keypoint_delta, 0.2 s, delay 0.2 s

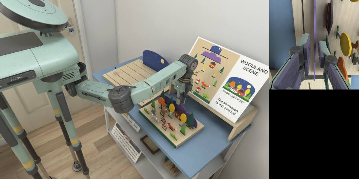R 259 702 758, 1 100 0, -81 1 -59, 13. Base. Camera 824, 1 63 77, 100 -1 0

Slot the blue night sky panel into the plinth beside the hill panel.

R488445564508501508490500494 B500500500
